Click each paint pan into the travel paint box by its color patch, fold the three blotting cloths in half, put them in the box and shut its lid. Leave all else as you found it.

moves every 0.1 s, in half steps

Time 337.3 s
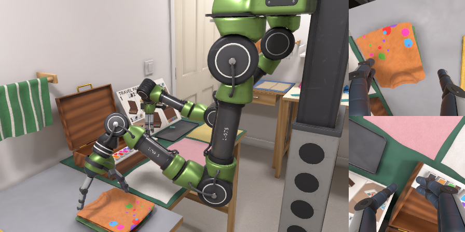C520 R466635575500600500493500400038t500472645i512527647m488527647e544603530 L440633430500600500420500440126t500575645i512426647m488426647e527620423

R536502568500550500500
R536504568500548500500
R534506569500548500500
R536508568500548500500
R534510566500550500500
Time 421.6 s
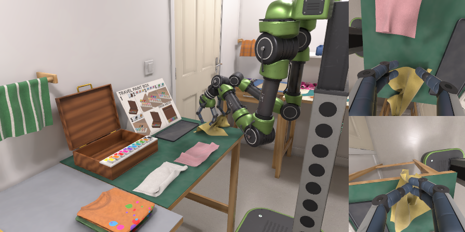C520 R572643647500600500581500441000t500503641i512512645m488513645e656624603 L540637597500600500412500547034t500527646i512475647m488475647e589624522

Rt500519487
hold
R501500499
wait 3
L508500506500496500500
L515502513500494500500
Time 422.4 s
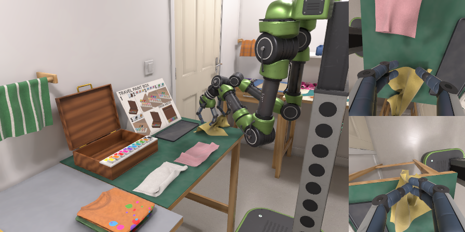C520 R572644647500600500581500441000t500503641i512512645m488513645e657624603 L541637598500600500412500547034t500527646i512475647m488475647e589624522

L525506521500492500500
L530508527500492500500
L534512531500492500500
L536516532500490500500
L536522532500490500500
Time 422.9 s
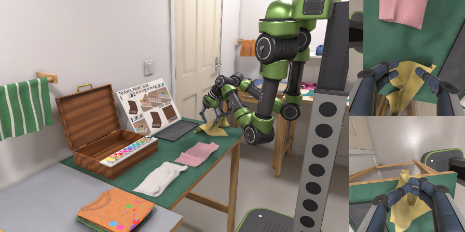C520 R572644647500600500581500441000t500503641i512512645m488513645e657624603 L546639603500600500409500542034t500527646i512475647m488475647e589623524

L538528533500490500500
L534532531501490501500
L532538528501490501500
L526544522500492500500
L521546516500492500500
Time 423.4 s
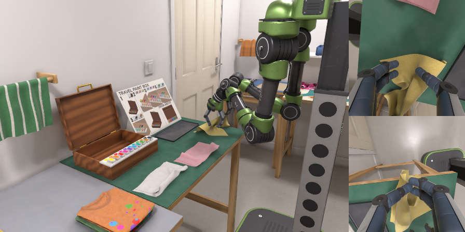C520 R572644647500600500581500441000t500503641i512512645m488513645e657624603 L552646609499600500407500536034t500527646i512475647m488475647e590623526

L515546510501492499500
L511546506501492499500
L507542502
L503534500
L501526499
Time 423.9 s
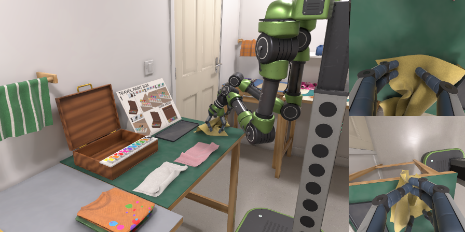C520 R572644647500600500581500441000t500503641i512512645m488513645e657624603 L555656611500600500405500531034t500527646i512475647m488475647e591623525

L501518499
L501512499
L501506499
L503506497
L507506496
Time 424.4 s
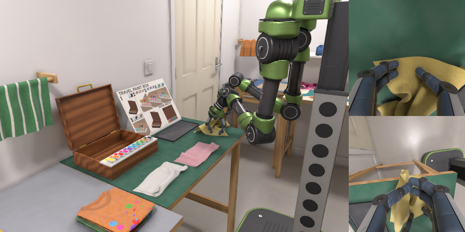C520 R572644647500600500581500441000t500503641i512512645m488513645e657624603 L555658611500600500405500531034t500527646i512475647m488475647e591623525

L513506493t500499500
L519506491m500499500
L524506488i500499500
L527506485t500496499i500498500
L530506486t500495499i500497500
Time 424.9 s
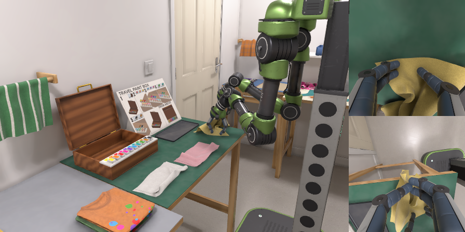C520 R572644647500600500581500441000t500503641i512512645m488513645e657624603 L558658610499600501405499531037t500530646i512477646m488476646e592624523

L529506484499500499500t500494499i500496501
L527504485t500494499i500496501m500498501
L526504487t500496499i500500501m500501500
L522504488t500494499i500504500m500504500
L517504489t500496499
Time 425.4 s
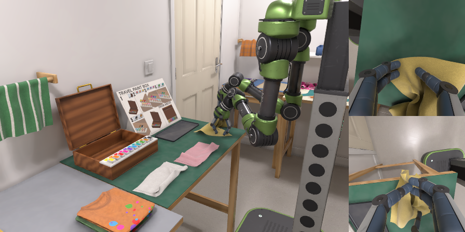C520 R572644647500600500581500441000t500503641i512512645m488513645e657624603 L562658608499600500405499531029t500525645i512480646m488479646e593624520

L512500492t500497499m500501500
L509496495t500498500
L502482496i500498501
L496470498
L482462501m500499501
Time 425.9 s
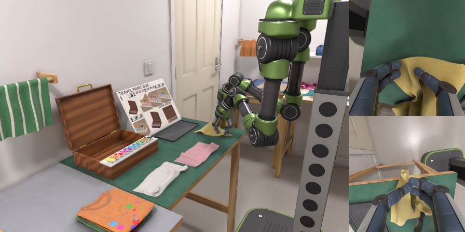C520 R572644647500600500581500441000t500503641i512512645m488513645e657624603 L564656607500600500405500531025t500523645i512481646m488480646e593624520

L470462503t500503501i500494501m500495501
L462470506m500495501
L460480507
L470490506i500498500
hold
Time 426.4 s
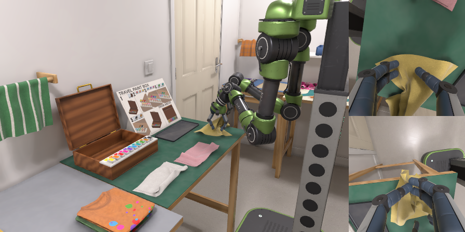C520 R572644647500600500581500441000t500503641i512512645m488513645e657624603 L557651609500600500405500531033t500526646i512475647m488476647e591624524

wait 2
L501498499
hold
L499500501500502500500
L493502504500506500500
L488506505500510500500
